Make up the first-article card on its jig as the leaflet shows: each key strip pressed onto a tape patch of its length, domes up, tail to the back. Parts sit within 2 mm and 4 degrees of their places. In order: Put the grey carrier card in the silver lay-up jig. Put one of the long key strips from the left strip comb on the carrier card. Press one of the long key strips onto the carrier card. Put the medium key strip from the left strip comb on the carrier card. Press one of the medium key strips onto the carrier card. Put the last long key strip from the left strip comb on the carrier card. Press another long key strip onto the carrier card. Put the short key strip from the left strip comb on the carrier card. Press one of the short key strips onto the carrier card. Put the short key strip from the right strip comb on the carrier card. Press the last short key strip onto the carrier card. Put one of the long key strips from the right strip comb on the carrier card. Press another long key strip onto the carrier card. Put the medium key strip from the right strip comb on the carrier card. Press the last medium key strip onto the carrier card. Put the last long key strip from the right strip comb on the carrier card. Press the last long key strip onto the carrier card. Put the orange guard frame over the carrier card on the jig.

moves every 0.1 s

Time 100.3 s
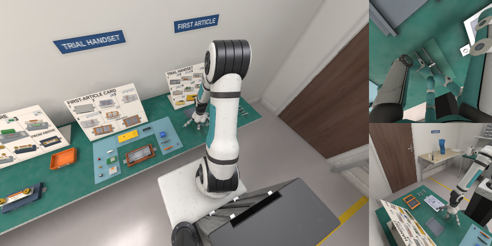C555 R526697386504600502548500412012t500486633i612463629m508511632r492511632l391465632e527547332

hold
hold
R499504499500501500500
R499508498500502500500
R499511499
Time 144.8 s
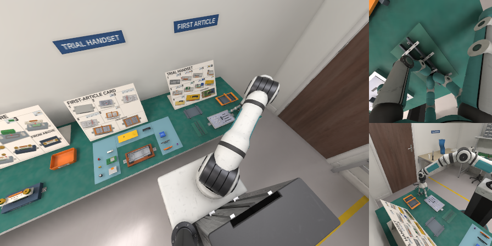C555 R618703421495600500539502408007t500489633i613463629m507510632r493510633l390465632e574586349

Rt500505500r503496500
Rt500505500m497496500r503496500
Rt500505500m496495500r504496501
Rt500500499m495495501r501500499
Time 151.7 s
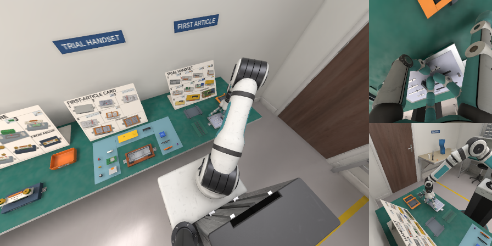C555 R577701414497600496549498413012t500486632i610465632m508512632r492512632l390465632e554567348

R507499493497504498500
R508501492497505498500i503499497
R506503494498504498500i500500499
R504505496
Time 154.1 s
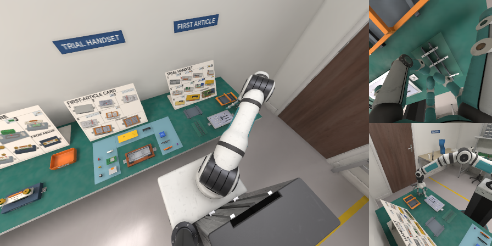C555 R613697427494600497547500412012t500486633i613464629m508512633r492511633l387463629e571586351

R508499503
hold
hold
hold
R499503499
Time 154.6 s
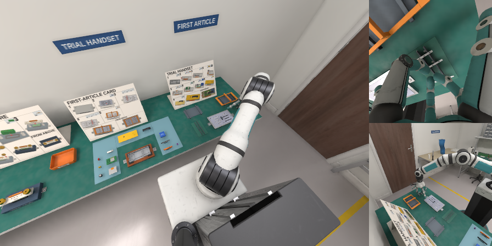C555 R615697428495600498548500412012t500486633i613464629m508512633r492511633l387463629e572588351

R499508499
R499511499
R499511499
R499508499
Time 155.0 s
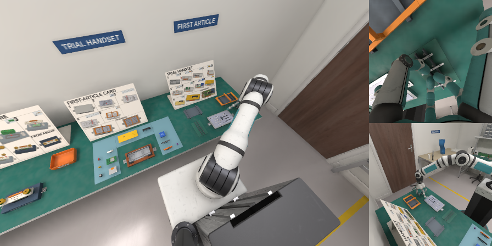C555 R615702428495600498548500412012t500486633i613464629m508512633r492511633l387463629e572591352

R500504499
hold
hold
Rt500502500m499498500r501499500
Rt500506500m497496500r503496500
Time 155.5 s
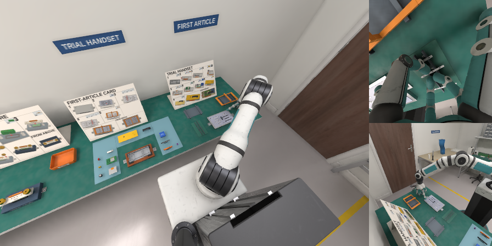C555 R615703428495600498548500412011t500486633i613464629m508511633r492511633l387463629e573592352

hold
Rt500506500m497496500r503496500
Rt500506500m496495501r504496500
Rt500501499m498499500r505495501
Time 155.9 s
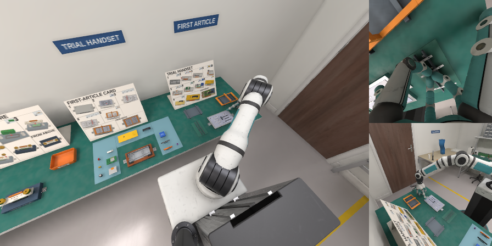C555 R615703428495600498548501412003t500492634i613464629m506507634r493508634l387463629e573592352

Rt500502498i499500501m498499498r502498498
Rt500502497i496501503l502501502
Ri495501504r501500497
Ri495502504m498499498r502499498l503501503
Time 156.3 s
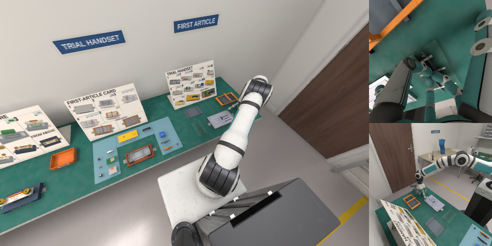C555 R615703428495600498548500412002t500492633i610464632m506507633r493507634l389463630e573592352

R499500498i497501503
hold
Ri498501502l501501501
hold
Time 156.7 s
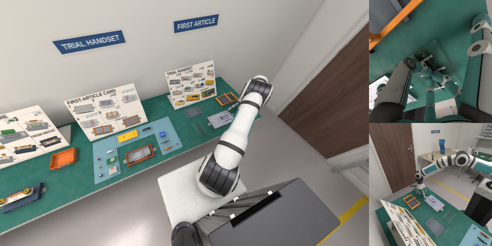C555 R615703428495600498548501412002t500492633i607466635m507507633r493508634l391464633e573592352

R499498499
R499497499
R500496499l501500501
R500495499
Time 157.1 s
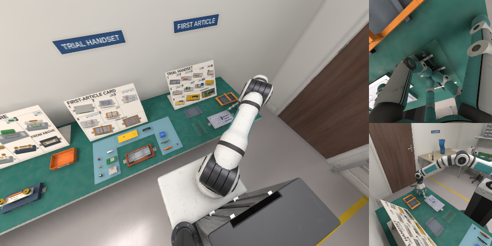C555 R615702428495600498548500412002t500492633i606466635m507507633r493508634l391465633e573591352

hold
hold
Rl500500499
hold
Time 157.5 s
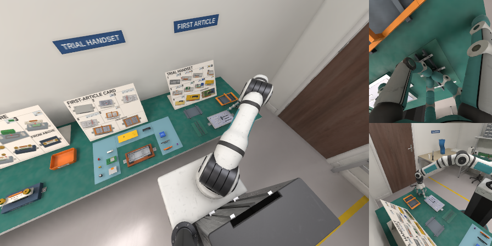C555 R615702428495600498548500412002t500492633i606466635m507507633r493508634l393465634e572591352

R499498498
R499493498
R497487497
R486486492
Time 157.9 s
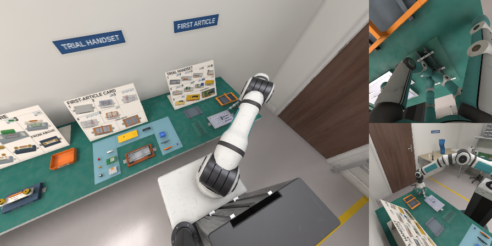C555 R614699427495600498548501412002t500492633i606466635m507507633r493508634l396466637e572589351

R473490485r502498498
R462494480
R456497477499500499500
R453499476
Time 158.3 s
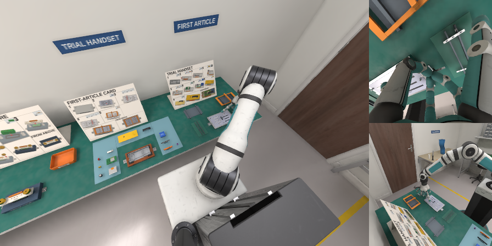C555 R597697419496600497548500412002t500492633i606466635m507507633r493508634l396466637e565574348

R454500476499501500500
R458501478499501500500
R465503481
R478507488
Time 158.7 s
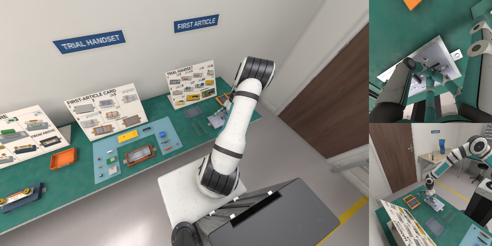C555 R581698410496600496547499412002t500492633i606466635m507507633r493508634l396466637e557565345

R491510495
R498508498
R500502499
hold
hold
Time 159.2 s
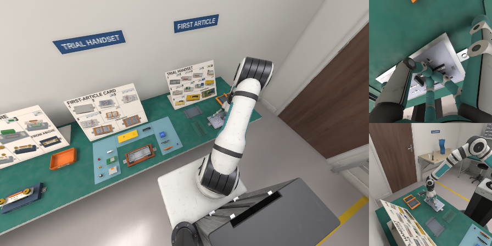C555 R580701410496600496547499412002t500492633i606466635m507507633r493508634l396466637e556566346

R500500499
R500502500
R500503500
R500502499
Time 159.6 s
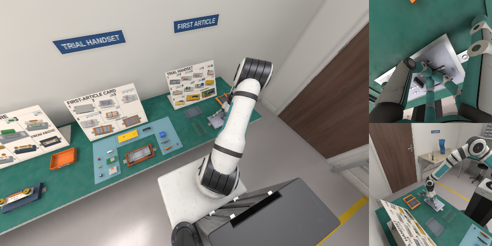C555 R580702410496600496547499412002t500492633i606466635m507507633r493508634l396466637e556566346

hold
hold
hold
Rt500501499m499499499r501499499l498499498
Rt500500499m500499500r500499500l499500500
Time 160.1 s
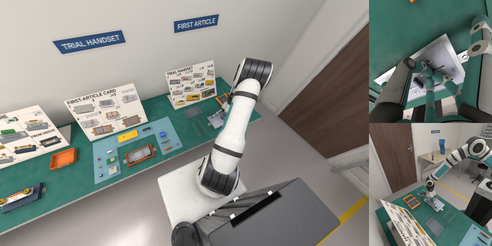C555 R580702410496600496547499412002t500492633i606466635m507507633r493508634l397466637e556566346

Rt500499500m500501500r500501500
Rt500499500m501501500r499501500
Rt500498500m501502500r499502500
Rt500496500i502499498m502503500r499503500l497499498
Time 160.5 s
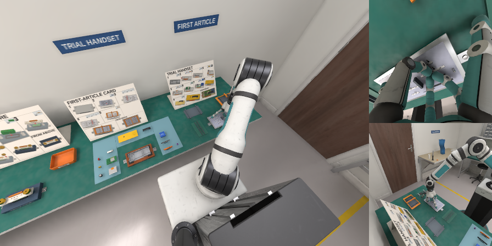C555 R580702410496600496547499412006t500490633i606466635m508508633r492509634l396466636e556566346

Rt500495500i503499498m502504500r498503500l496499497
hold
hold
Rm500501500
Ri500500499
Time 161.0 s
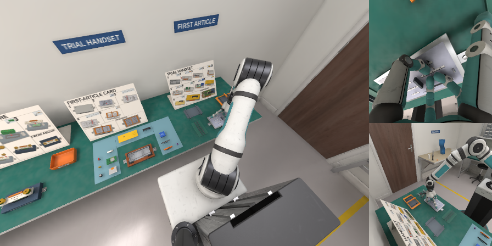C555 R580702410496600496547499412013t500486633i609465633m509511633r491511634l392465633e556566346

R500498499
R500496499r500500499
R500496499i501499499r501500499l499499499
R499497499l497499497
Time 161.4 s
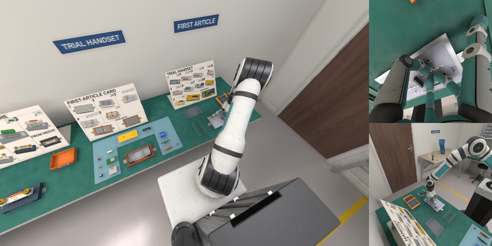C555 R580702410496600496547499412013t500486633i606466636m509511633r491511633l392465633e556566346

Rm499500500
Ri504499497l497499497
R500498499i504499497l496499496
Ri504499497l496499496
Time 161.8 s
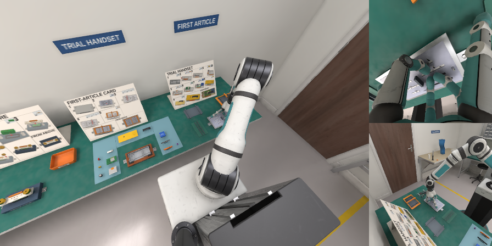C555 R580701410496600496547499412012t500486633i609465633m508511633r491512633l391465633e556566346

Ri504499496
R500499498500500499500i504499496
R502499496499501498500i503499497
R504499493497503497500
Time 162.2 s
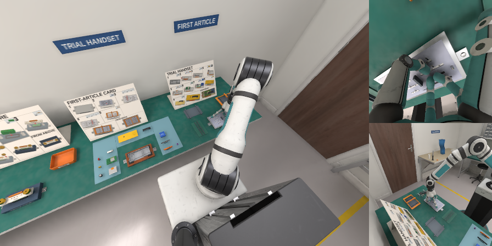C555 R581701409498600495546497411012t500486633i612464629m508511633r491512633l391465633e556566346

R505501492497503497500
R504503494498502498500
R502505496
R500506498
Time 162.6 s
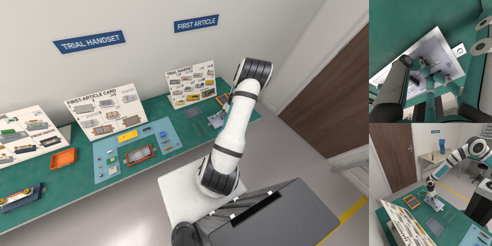C555 R582702407500600492544493410012t500487632i613463629m508511633r491512633l391465633e556566346

R499507498
R499508498
Rl495498495
Rt500497504l494497494
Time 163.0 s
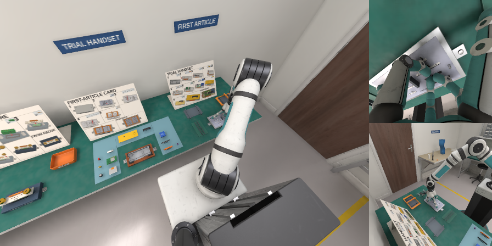C555 R582703408500600493544494410010t500488630i613463629m507511632r492511632l390465632e557567347

Rm501501501
Rt500496505l497499497
R500506497t500495505m502501502r500500501l500501500
R500500497t500495506l501501501
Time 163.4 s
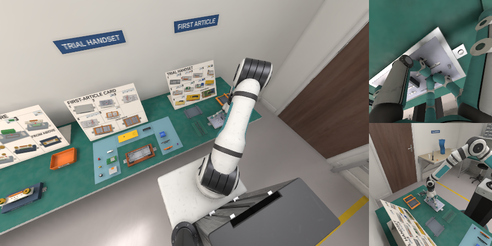C555 R582703408500600493544494410010t500488630i613463629m508511632r492511632l387464629e557567347

R500494498t500494506
R504486502t500495506
R511481509m499500500
R523485520501500500500t500502498m499500499
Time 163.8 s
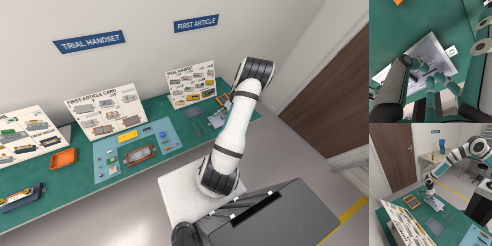C555 R586697410500600493544493410015t500482637i613463629m509512633r492511633l387464629e557565345

R532494530502500501500t500503496
R538499535503500501500
R539500535503499500500
R537499533503499500500
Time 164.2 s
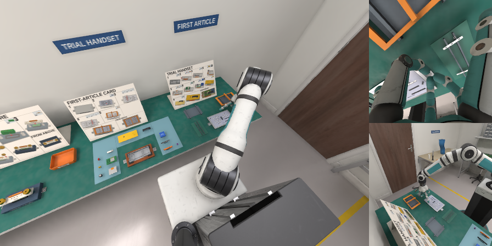C555 R602697426499600496544497410012t500486633i613463629m508511632r492511633l387464629e564577350

R533499530
R524499521502500500500
R514499513502500500500
R506498506
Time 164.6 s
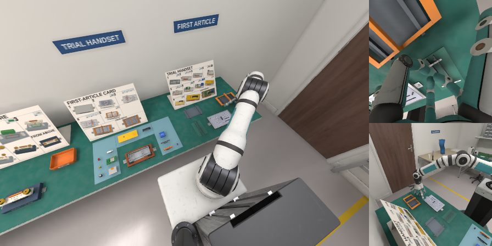C555 R611697434498600498545499410012t500486633i613463629m508511632r492511633l387464629e569590354

hold
hold
hold
R499503499
R499508499
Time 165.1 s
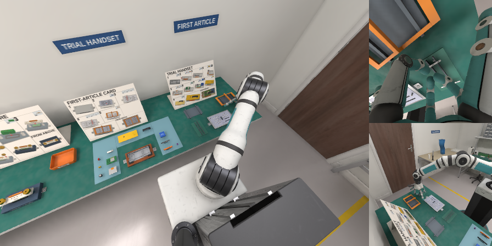C555 R611698435498600498544499410012t500486633i613463629m508511632r492511633l387464629e569591354

R499511499
R500511499
R500508499
R500504499
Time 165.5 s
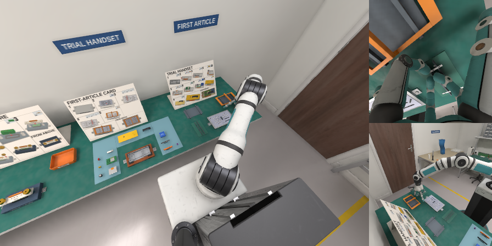C555 R611702435498600498544499410012t500486633i613463629m508511632r492511633l387464629e569594355

hold
R499500498
Rt500502500m499499500r501498500
Rt500505500m497496500r503496500
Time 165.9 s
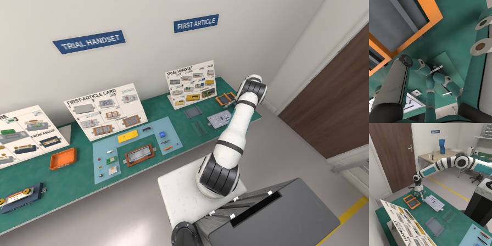C555 R611703435498600498544499410012t500486632i613463629m508511632r492511633l387464629e569594355

R500499499r503496500
Rt500505500m497496500r503496500
Rt500505500m497496500r504495501
Rt500505500m496495501r505495502
